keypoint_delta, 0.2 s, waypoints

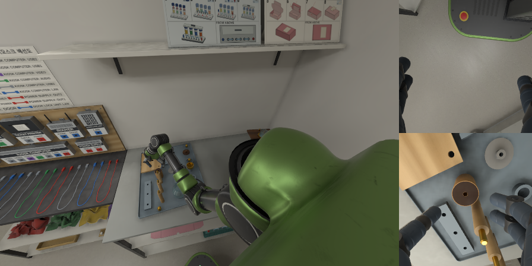R -279 720 513, 1 100 0, 100 -1 -4, 60, tips 0 -39 146, 12 38 147, -12 37 146. L -182 874 -217, -9 99 8, 72 12 -68, 126, tips 0 75 145, 12 -74 147, -12 -74 147. Base. Head -47 41. Camera 1616, 0 65 76, 100 0 0

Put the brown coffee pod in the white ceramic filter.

R499518499494499500503500501t500500500i500500500m500500500 L502500500498500501498499501 B500501501 E503500
